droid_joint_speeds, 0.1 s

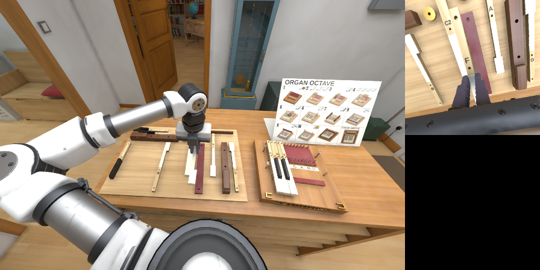R joints -76 101 78 129 74 92 -54, 597 58 1021, 1 0 -100, -2 -100 0, 11. Torso joints 665. Base. Camera 251 6 1458, 70 5 -71, 7 -100 0

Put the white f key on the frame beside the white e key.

[0.76, 0.18, 0.08, 0.00, -0.08, -0.17, -0.74, 1.00, 0.000, 0.000, 0.000, 0.00]
